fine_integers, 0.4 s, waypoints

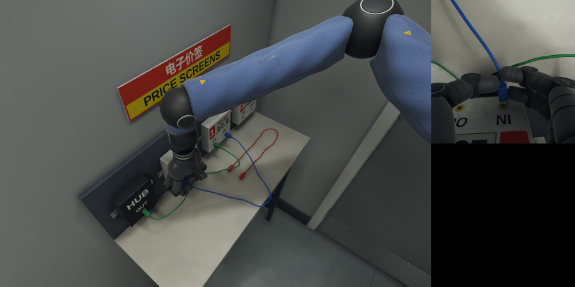R 801 -181 889, 5 0 -100, 6 100 0, 4, tips 0 -17 159, 15 5 160, -15 16 161. Camera 428 76 1597, 46 -48 -75, -73 -69 0
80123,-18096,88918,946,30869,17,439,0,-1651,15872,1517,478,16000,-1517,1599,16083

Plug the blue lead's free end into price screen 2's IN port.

80740,-18085,88920,943,30859,16,0,0,-1234,15663,1517,186,15847,-1517,1089,15857
